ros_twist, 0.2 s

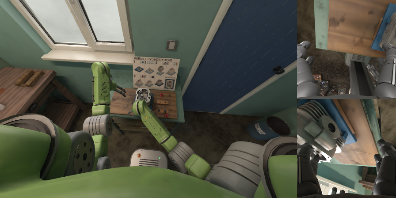R 456 135 104, 47 25 -85, -82 49 -30, 126, tips 19 -79 145, 18 74 146, -18 74 146, -18 -73 146. L 503 308 184, 4 1 -100, 16 -99 -1, 126, tips 19 83 142, 18 -82 141, -18 -82 142, -18 82 142. Base. Head 5 58. Camera 92 7 810, 53 5 -85, 9 -100 0

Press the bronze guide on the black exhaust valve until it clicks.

right_twist: {linear: {x: 0.000, y: 0.000, z: 0.000}, angular: {x: 0.00, y: 0.00, z: 0.00}}
right_gripper: {position: 0.121}
right_thumb: {thumb_x: 0.003, thumb_y: 0.011, thumb_z: -0.004}
right_index: {index_x: 0.000, index_y: 0.000, index_z: 0.000}
right_middle: {middle_x: 0.000, middle_y: 0.000, middle_z: 0.000}
right_ring: {ring_x: 0.000, ring_y: 0.000, ring_z: 0.000}
left_twist: {linear: {x: 0.000, y: 0.000, z: 0.000}, angular: {x: 0.00, y: 0.00, z: 0.00}}
left_gripper: {position: 0.126}
left_thumb: {thumb_x: 0.000, thumb_y: 0.000, thumb_z: 0.000}
left_index: {index_x: 0.000, index_y: 0.000, index_z: 0.000}
left_middle: {middle_x: 0.000, middle_y: 0.000, middle_z: 0.000}
left_ring: {ring_x: 0.000, ring_y: 0.000, ring_z: 0.000}
cmd_vel: {linear: {x: 0.000, y: 0.000}, angular: {z: 0.00}}
head: {pan: 0.00, tilt: 0.00}
